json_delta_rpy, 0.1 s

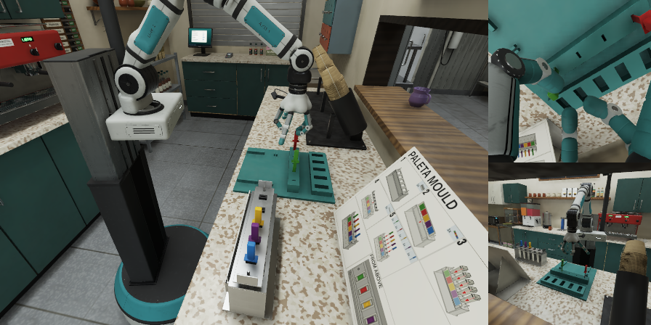R 612 -84 183, 0 0 -100, 97 -22 0, 30, tips 0 -23 133, 113 -37 129, 13 19 133, -14 19 133, -113 -36 129. Base. Camera 403 -874 561, 3 84 -54, 100 -4 0

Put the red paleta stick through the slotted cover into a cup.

{"arm": {"position": {"x": 9.3, "y": 22.1, "z": -1.6}}}
